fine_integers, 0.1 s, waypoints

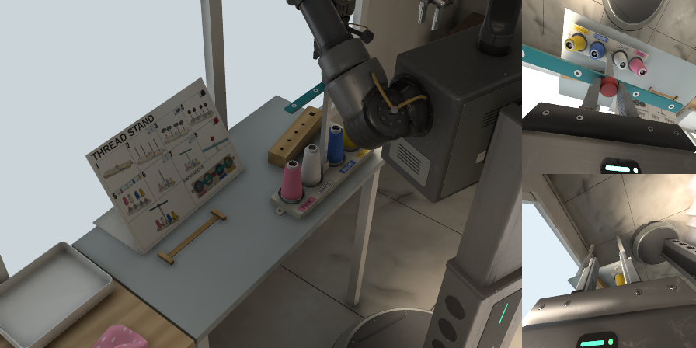R 549 -340 327, 0 0 -100, -99 -17 0, 38. L 450 86 346, 0 0 -100, -44 90 0, 30. Camera -676 965 1309, 63 -38 -68, -51 -86 0
54935,-34044,32666,-24031,20212,-28,3824,44978,8571,34590,-7115,30585,29,2978

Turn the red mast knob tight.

54929,-34053,32687,-24031,20210,-25,3824,44988,8540,34633,-7158,30577,29,4860
